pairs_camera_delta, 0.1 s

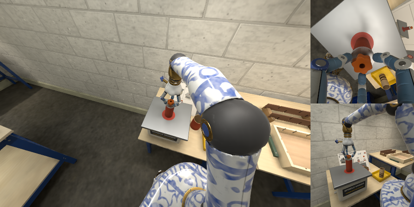R 95 -13 627, 0 63 78, 98 -14 11, 47, tips 0 -32 147, 27 16 146, -27 15 146. Base. Camera 810, 0 -63 -78

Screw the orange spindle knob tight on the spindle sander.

position x=+0 y=-1 z=+0 rotation rx=+0.0 ry=-16.2 rz=-19.9 grip=-1 thumb thumb_x=+0 thumb_y=+0 thumb_z=+0 index index_x=+0 index_y=+0 index_z=+0 middle middle_x=+0 middle_y=+0 middle_z=+0
